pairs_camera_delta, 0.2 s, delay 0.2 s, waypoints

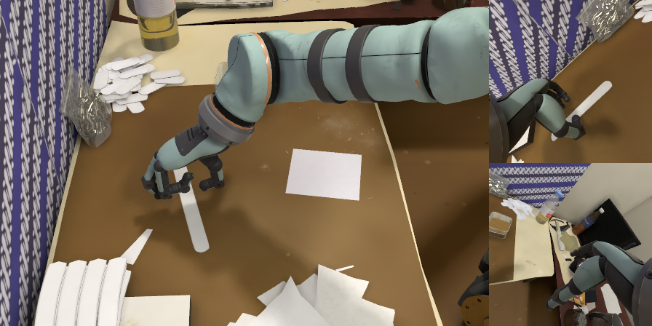R 215 -334 817, 4 73 69, -72 -46 52, 81, tips 13 -10 103, 18 89 104, 3 90 105. L -71 39 767, 3 73 69, 97 -20 16, 20, tips 13 -17 91, 14 -62 92, 5 -37 62. Camera 849, -3 -73 -69

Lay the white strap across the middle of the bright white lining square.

R: position x=+0 y=+0 z=+0 rotation rx=+0.0 ry=-0.1 rz=+0.0 | L: position x=+2 y=+4 z=+2 rotation rx=-0.1 ry=+0.0 rz=+0.3 grip=+1 thumb thumb_x=+0 thumb_y=-1 thumb_z=-1 index index_x=+0 index_y=+0 index_z=+0 middle middle_x=+0 middle_y=+0 middle_z=+0
